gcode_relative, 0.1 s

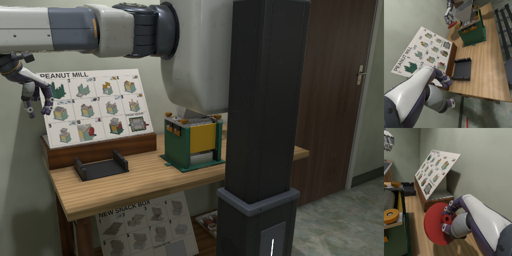R 597 -270 949, -13 50 -86, 68 67 28, 17, tips 15 29 124, 25 61 125, 7 62 125, -10 43 56, -22 42 51. L 407 389 1046, 0 0 -100, -57 82 0, 33, tips 15 -23 124, 24 -71 126, 6 -71 125, -10 -40 66, -21 -39 60. Base. Camera -587 494 1261, 81 -52 -28, -54 -84 1

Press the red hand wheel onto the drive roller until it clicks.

T1 G91 G1 X-11.0 Y-5.9 Z7.6 A4.0 B1.7 C-1.8 S2.5
T2 G91 G1 X0.0 Y0.0 Z0.0 A0.0 B0.0 C0.0 S33.1
